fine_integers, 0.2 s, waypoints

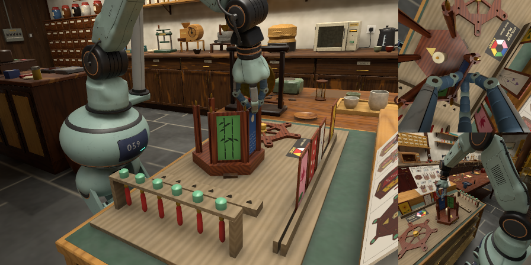R 509 39 994, -4 27 -96, 100 2 -4, 3, tips 0 -12 147, 6 5 146, -7 5 146. Base. Camera 802 -658 1212, -53 77 -36, 84 54 -6
50891,3911,99392,-20412,-20711,-2384,279,0,-1209,14690,577,479,14622,-697,502,14582,0,0,0

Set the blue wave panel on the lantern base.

50962,3843,100952,-20440,-20734,-2465,2647,0,-2243,14653,1759,1105,14612,-1776,1069,14631,-49,-15,0
